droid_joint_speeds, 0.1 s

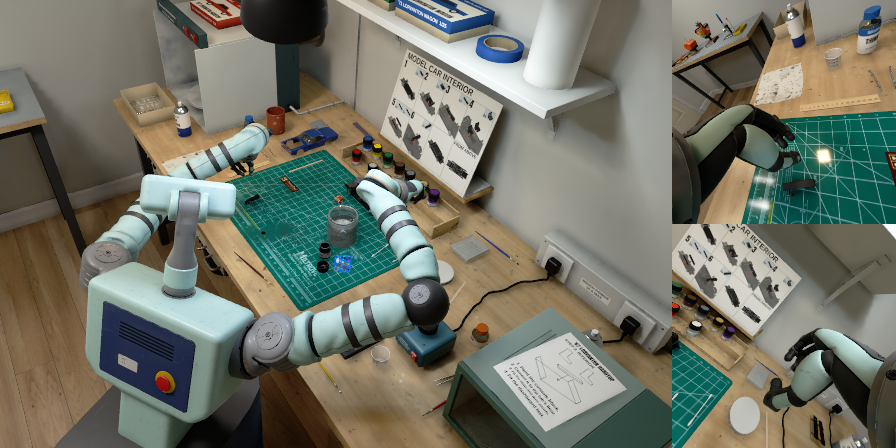R joints 139 92 -91 110 92 -95 109, 635 -331 1030, 35 -5 -93, 81 -48 33, 18, tips 14 18 90, 14 61 91, 5 37 62. L joints 102 41 -46 59 103 -152 -171, 739 239 868, 29 -12 -95, 8 -98 15, 14, tips 13 -26 105, 21 -53 105, 5 -52 105. Torso joints 74. Base. Camera -416 -603 1889, 69 31 -66, 44 -90 3

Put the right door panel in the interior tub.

[-0.22, 0.06, -0.11, -0.22, -0.24, -0.15, 0.52, 0.78, 0.000, 0.000, 0.000, 0.000, 0.000, 0.000, 0.000, 0.000, 0.000, 0.00, 0.00, 0.00, -0.01, -0.01, 0.00, -0.01, 0.82, 0.000, 0.000, 0.000, 0.000, 0.000, 0.000, 0.000, 0.000, 0.000, 0.000, 0.000, 0.000, 0.00]
